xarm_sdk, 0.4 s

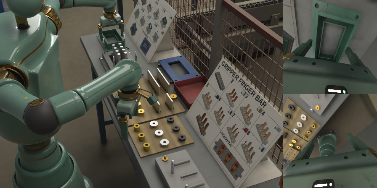R 471 -246 220, 0 -1 -100, -17 -99 1, 110. L 254 687 35, 1 -1 -100, -91 -41 0, 110. Base. Camera 607 -1144 1041, -8 79 -61, 100 9 -2
right.set_servo_cartesian([471.4, -245.6, 219.7, 179.7, 0.2, -9.9])
right.set_gripper_position(850)
left.set_servo_cartesian([253.8, 687.3, 35.0, -179.7, -0.6, -65.8])
left.set_gripper_position(850)
base.move(0.0, 0.0, 0.0)

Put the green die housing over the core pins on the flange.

right.set_servo_cartesian([471.5, -245.5, 219.6, 179.7, 0.2, -9.9])
left.set_servo_cartesian([254.4, 687.6, 22.3, -179.6, -0.6, -65.7])
